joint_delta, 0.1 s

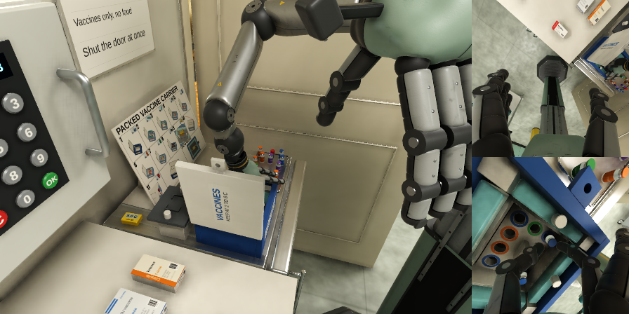R joints 80 55 -120 101 -68 -2 -54, 350 -360 78, -31 -4 -95, -94 -15 31, 19, tips 0 -19 145, 23 99 132, 0 18 147, -23 102 130. L joints 133 23 -96 115 -84 40 -88, 406 61 526, 0 0 -100, 0 -100 0, 126, tips 0 76 145, 23 -74 147, 0 -74 147, -23 -74 147. Torso joints 936. Base. Camera 595 230 665, -26 -78 -57, -95 31 1

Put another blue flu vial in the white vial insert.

R526529508539474501507501t500499500i500502498m500501500r500501500 L500500501501500500501500 B500500500
